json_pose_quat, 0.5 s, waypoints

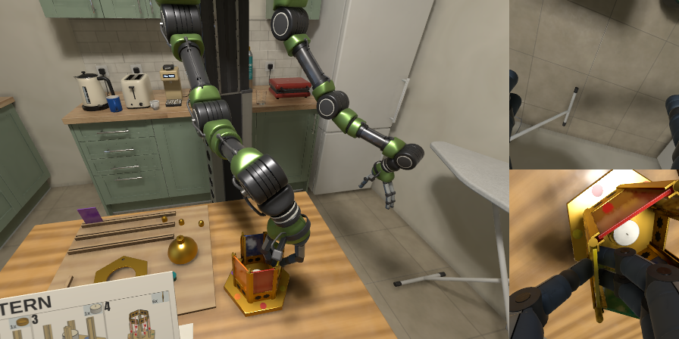R 758 -205 989, -8 -6 -100, -69 -71 10, 0, tips 0 -7 145, 12 7 146, -12 7 147. L 568 399 839, 0 0 -100, -100 0 0, 126, tips 0 75 145, 12 -74 147, -12 -74 147. Base. Camera 1056 -428 1484, -75 38 -54, 45 89 1
{"right": {"position": [0.758, -0.205, 0.989], "rotation": [0.042, 0.925, -0.377, -0.027], "gripper": 0.000, "thumb": [0.000, -0.007, 0.145], "index": [0.012, 0.007, 0.146], "middle": [-0.012, 0.007, 0.147]}, "left": {"position": [0.568, 0.399, 0.839], "rotation": [0.000, 0.707, -0.708, -0.001], "gripper": 0.126, "thumb": [0.000, 0.075, 0.145], "index": [0.012, -0.074, 0.147], "middle": [-0.012, -0.074, 0.147]}, "base": [0.000, 0.000, 0.000]}

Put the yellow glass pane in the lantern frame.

{"right": {"position": [0.758, -0.206, 0.983], "rotation": [0.041, 0.923, -0.381, -0.023], "gripper": 0.001, "thumb": [0.000, -0.001, 0.142], "index": [0.012, 0.002, 0.144], "middle": [-0.012, -0.001, 0.144]}}
